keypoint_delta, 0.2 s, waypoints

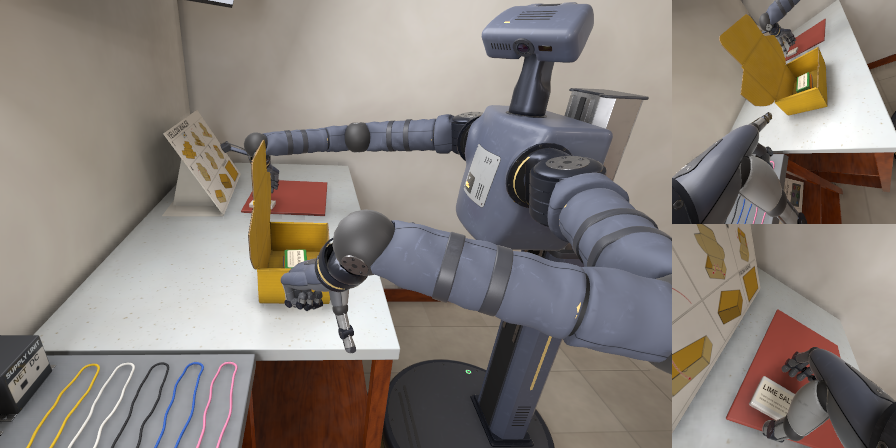R -235 473 1208, -9 100 2, 14 0 99, 74, tips 15 2 124, 21 91 126, 4 91 125, -13 92 122, -27 93 108. L -9 391 476, -2 100 3, 57 4 -82, 96, tips 17 31 114, 27 -146 94, 5 -40 64, -9 -38 59, -21 -38 54. Base. Camera 1326, 2 43 90, 100 -4 0

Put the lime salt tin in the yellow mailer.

R502517499492499496494499504t500500500i500501500m500500500r500500500l500500500 L500500500t500500500i500499498m500500500r500500500l501501500 B500500500
